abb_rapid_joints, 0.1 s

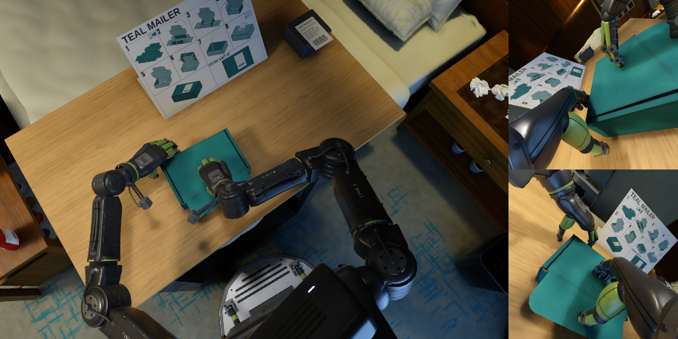R joints 67 18 -78 113 28 -99 82, 466 5 85, 9 0 -100, 100 1 9, 79, tips 15 0 124, 21 93 126, 4 93 125, -12 94 122, -27 92 108. L joints 59 30 -56 67 96 -56 -54, 604 96 46, 13 -23 -96, -32 91 -26, 84, tips 15 3 124, 20 -97 125, 4 -96 125, -13 -97 121, -28 -97 106. Torso joints 355. Base. Camera 155 45 1125, 26 -15 -95, -49 -87 1
T_ROB_R: MoveAbsJ [67.0,18.3,-78.2,112.9,28.5,-98.6,81.8], vmax, fine, tool0;
T_ROB_R: g_MoveTo 78.7;
T_ROB_R: Set_thumb [15.0,-0.5,124.1];
T_ROB_R: Set_index [21.3,93.4,125.7];
T_ROB_R: Set_middle [4.0,93.1,125.2];
T_ROB_R: Set_ring [-12.4,93.8,121.8];
T_ROB_R: Set_little [-27.1,92.2,108.1];
T_ROB_L: MoveAbsJ [59.3,29.8,-56.1,67.2,96.2,-55.9,-53.8], vmax, fine, tool0;
T_ROB_L: g_MoveTo 84.2;
T_ROB_L: Set_thumb [14.6,2.7,124.3];
T_ROB_L: Set_index [20.4,-96.7,125.2];
T_ROB_L: Set_middle [3.9,-96.4,125.3];
T_ROB_L: Set_ring [-12.9,-96.9,121.1];
T_ROB_L: Set_little [-28.0,-97.1,106.1];
Set_torso [354.8];
Set_base [0.0,0.0,0.0];

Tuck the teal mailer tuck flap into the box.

T_ROB_R: MoveAbsJ [65.6,19.0,-83.2,116.0,17.3,-98.3,85.4], vmax, fine, tool0;
T_ROB_R: g_MoveTo 77.9;
T_ROB_R: Set_thumb [14.7,1.0,124.4];
T_ROB_R: Set_index [21.2,92.8,125.7];
T_ROB_R: Set_middle [4.1,93.2,125.2];
T_ROB_R: Set_ring [-12.4,94.0,121.8];
T_ROB_R: Set_little [-27.8,94.8,107.2];
T_ROB_L: MoveAbsJ [59.3,29.7,-56.1,67.0,96.3,-56.0,-54.0], vmax, fine, tool0;
T_ROB_L: g_MoveTo 83.8;
T_ROB_L: Set_thumb [14.6,2.3,124.2];
T_ROB_L: Set_index [21.2,-96.5,125.3];
T_ROB_L: Set_middle [4.0,-95.8,125.0];
T_ROB_L: Set_little [-28.2,-97.3,106.4];
Set_base [-0.1,0.0,0.0];
